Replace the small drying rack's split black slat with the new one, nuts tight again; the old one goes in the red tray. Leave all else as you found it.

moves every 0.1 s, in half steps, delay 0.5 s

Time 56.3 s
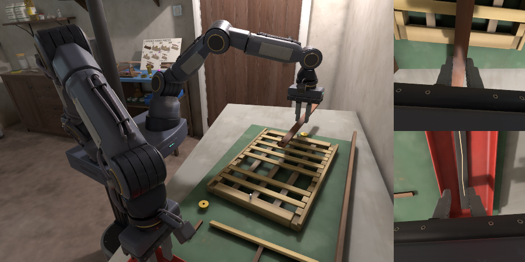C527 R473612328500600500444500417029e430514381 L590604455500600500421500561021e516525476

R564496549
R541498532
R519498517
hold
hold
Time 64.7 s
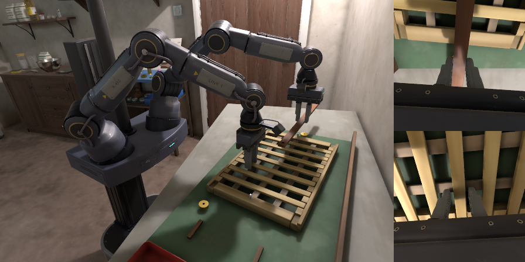C527 R534620413500600500439500421030e466522421 L590604455500600500421500561021e516525476

R443456419 L474500469
R432472404 L453504441
R432476400 L433508417
R434480405 L419510403
R441482414 L415510397
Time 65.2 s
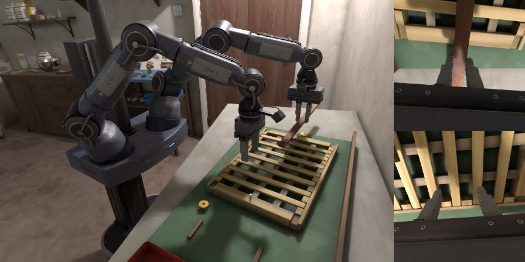C527 R531606409500600500439500421060e461517420 L590604455500600500421500561021e516525476

R458486441 L415512397e451506447
R472490462500502500500 L417512398e453512448
R487496484 L425510410e460514455
R493498495 L435508423e468516463
L459512452
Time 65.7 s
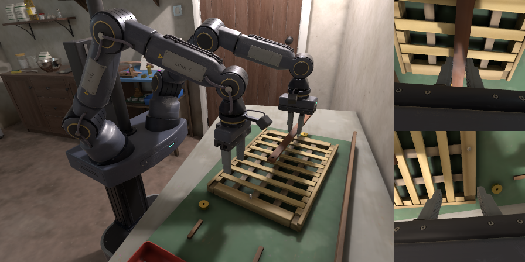C527 R514599383500600500439500421060e446508407 L573607434500600500421500561021e506522466

L480516476
L494512493
L497504501
R499498502
hold
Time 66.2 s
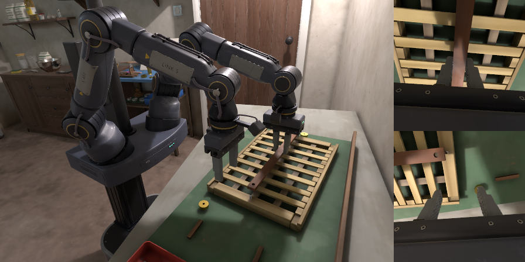C527 R510598378500600500438500421060e444507405 L556610412500600500421500561021e496525456

hold
hold
hold
L501498503
hold
hold
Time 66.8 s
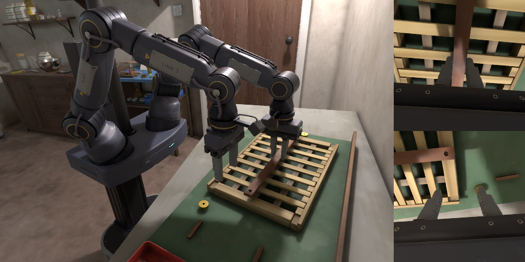C527 R510598378500600500438500421060e444507405 L555612411500600500421500561021e496526455

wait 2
L499502502
L499504502
L499508502
L497508501
L497508501
L499508502
L499510502
L499510502
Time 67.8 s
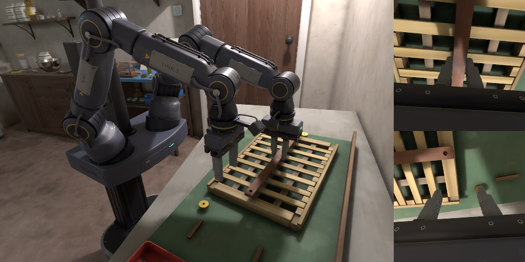C527 R510598378500600500438500421060e444507405 L556613411500600500421500561021e496526455

L497508501
L499506502
L499504502
hold
hold
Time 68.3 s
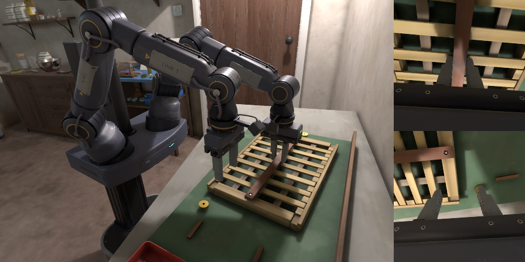C527 R510598378500600500438500421060e444507405 L556616411500600500421500561021e496527454

L497500501500500500515
hold
hold
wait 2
L499498502
R497498501500494500482 L499494502
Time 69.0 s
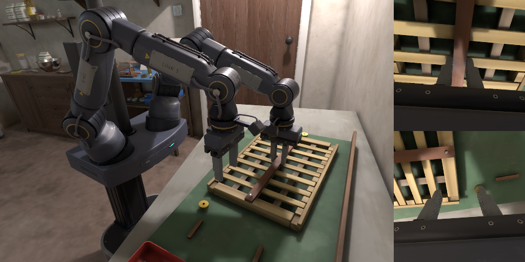C527 R510598378500600500438500421060e444507405 L556617411500600500421500561021e497528454

R494502500500470500500 L499482502
R489506500500440500500 L502466505500496500506
R483508499500410500500 L521458528500470500500
R481510499500394500500 L543460553500442500500
R479512498500384500500 L562476578500414500500
